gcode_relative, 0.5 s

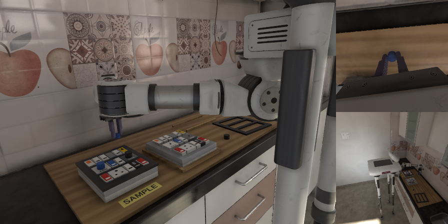R 831 97 888, -1 0 -100, 12 -99 0, 24. Base. Camera 7 514 1219, 72 -64 -27, -67 -74 -7

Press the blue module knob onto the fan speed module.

G91 G1 X-82.3 Y-25.9 Z54.0 A0.3 B0.0 C7.0 S9.7
